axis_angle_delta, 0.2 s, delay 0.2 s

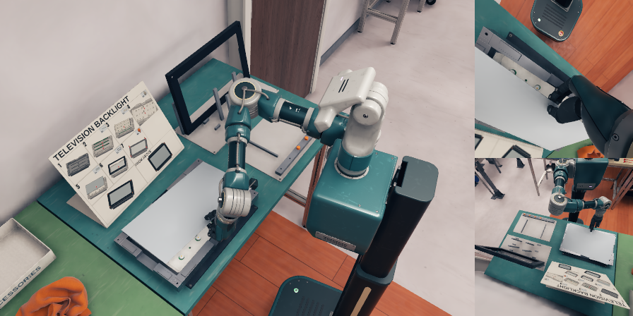R 406 96 89, 82 -15 -55, -53 16 -84, 0, tips 15 39 123, 25 51 125, 6 52 125, -10 43 56, -22 42 51. Base. Camera 29 692 1205, 28 -59 -76, -91 -42 -1

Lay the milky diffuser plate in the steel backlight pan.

position: -2.3 0.3 -0.2; rotation: 0.03 0.05 1.00 3.5; thumb: 0.2 1.3 -0.4; index: -0.2 -0.7 -0.3; middle: 0.0 -0.6 -0.4; ring: 0.0 0.0 0.0; little: 0.0 0.0 0.0
base: 0.0 0.0 0.0
